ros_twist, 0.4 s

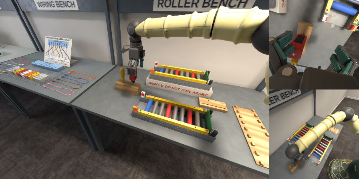R 731 169 222, 1 0 -100, -99 14 -1, 111. Base. Camera 134 21 542, 77 20 -61, 25 -97 0

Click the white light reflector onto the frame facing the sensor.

twist: {linear: {x: 0.002, y: -0.003, z: 0.065}, angular: {x: 0.00, y: 0.00, z: 0.00}}
gripper: {position: 0.110}
cmd_vel: {linear: {x: 0.000, y: 0.000}, angular: {z: 0.000}}
